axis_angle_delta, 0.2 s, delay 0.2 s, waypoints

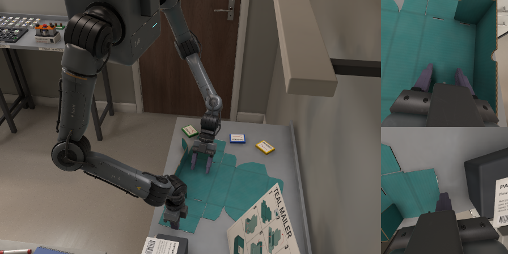R 283 -280 41, 0 0 -100, 3 -100 0, 0. L 276 41 20, 0 -58 -81, -100 0 0, 56. Base. Camera 590 -1003 1169, -25 72 -64, 94 33 0

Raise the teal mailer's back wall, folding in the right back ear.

right position: 0.0 -0.2 -0.4; rotation: -0.50 -0.69 0.52 0.3
left position: -0.1 0.1 -1.0; rotation: 0.83 -0.18 0.53 1.1; gripper: 5.7
base: 0.0 0.0 0.0
